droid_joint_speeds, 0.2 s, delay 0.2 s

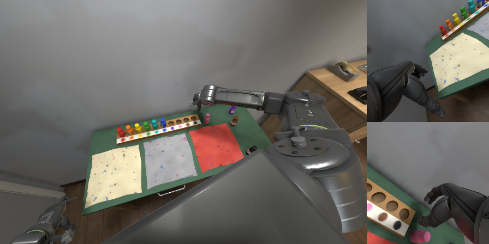R joints 41 64 -63 104 31 -58 67, 521 -339 936, 0 0 -100, 96 -27 0, 39, tips 12 14 105, 20 65 106, 6 65 105, -9 34 55, -18 32 50. L joints -47 44 13 142 21 -58 31, 300 302 938, 0 0 -100, -100 0 0, 81, tips 13 10 103, 18 -89 104, 3 -90 105, -11 -90 102, -24 -88 86. Torso joints 841. Base. Head -28 55. Camera 116 -34 1500, 51 -27 -82, -47 -88 0

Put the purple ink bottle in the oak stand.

[-0.16, 0.38, 0.05, -0.27, 0.32, 0.49, -0.19, 0.51, 0.000, 0.000, 0.000, 0.000, 0.000, 0.000, 0.000, 0.000, 0.000, 0.000, 0.000, 0.000, 0.000, 0.000, 0.000, 0.00, 0.00, 0.00, 0.00, 0.00, 0.00, 0.00, 0.00, 0.000, 0.000, 0.000, 0.000, 0.000, 0.000, 0.000, 0.000, 0.000, 0.000, 0.000, 0.000, 0.000, 0.000, 0.000, 0.000, 0.000, 0.000, 0.00, 0.00, 0.00]
